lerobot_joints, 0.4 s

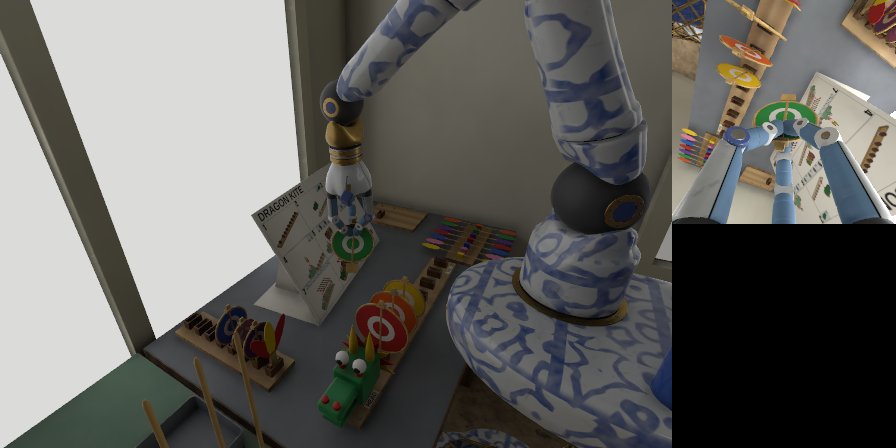R joints -33 19 -29 117 6 48 1, 443 34 248, -2 -8 -100, 100 0 -2, 1, tips 0 -8 146, 6 2 146, -10 5 147. Torso joints 574. Base. Camera 114 580 592, 50 -73 -46, -84 -54 -4
{"j1.pos": -33.0, "j2.pos": 18.8, "j3.pos": -29.0, "j4.pos": 117.0, "j5.pos": 6.0, "j6.pos": 48.0, "j7.pos": 1.4, "grip.pos": 1, "thumb_x.pos": 0.0, "thumb_y.pos": -7.8, "thumb_z.pos": 146.0, "index_x.pos": 6.4, "index_y.pos": 2.3, "index_z.pos": 146.0, "middle_x.pos": -9.8, "middle_y.pos": 5.4, "middle_z.pos": 147.4, "t1.pos": 574.1, "forward.pos": 0.0, "left.pos": 0.0, "turn_left.pos": 0.0}

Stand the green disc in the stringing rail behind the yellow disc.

{"j1.pos": -31.5, "j2.pos": 13.2, "j3.pos": -34.7, "j4.pos": 130.3, "j5.pos": 3.7, "j6.pos": 43.3, "j7.pos": 10.8, "grip.pos": 0, "thumb_x.pos": 0.0, "thumb_y.pos": -0.7, "thumb_z.pos": 142.1, "index_x.pos": -5.0, "index_y.pos": -2.3, "index_z.pos": 139.6, "middle_x.pos": 2.2, "middle_y.pos": -2.6, "middle_z.pos": 140.4, "t1.pos": 574.1, "forward.pos": 0.0, "left.pos": 0.0, "turn_left.pos": 0.0}
